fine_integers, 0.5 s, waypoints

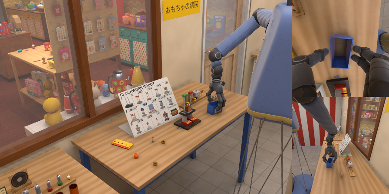R 454 -463 63, 0 -1 -100, -85 53 0, 70, tips 0 -47 175, 15 46 176, -15 45 176. Base. Camera 20 1373 1000, 43 -80 -42, -89 -46 -5
45428,-46339,6336,15278,-27444,87,6959,0,-4654,17479,1517,4573,17649,-1517,4538,17641,0,0,0

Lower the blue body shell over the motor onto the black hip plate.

45397,-46264,6155,15288,-27472,84,5970,0,-4154,16779,1517,4073,16949,-1517,4038,16941,-3,-3,2
